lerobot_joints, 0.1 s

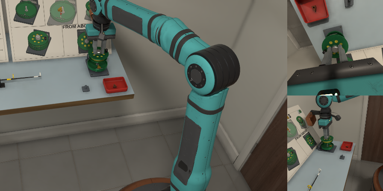R joints -41 4 102 0 73 18, 534 412 95, 0 0 -100, -40 92 0, 21. Camera -626 282 1030, 71 -6 -70, 8 -98 16
{"j1.pos": -41.1, "j2.pos": 3.9, "j3.pos": 102.3, "j4.pos": -0.1, "j5.pos": 73.5, "j6.pos": 17.8, "grip.pos": 19}

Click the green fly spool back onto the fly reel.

{"j1.pos": -41.1, "j2.pos": 3.9, "j3.pos": 103.0, "j4.pos": -0.1, "j5.pos": 72.7, "j6.pos": 17.9, "grip.pos": 0}
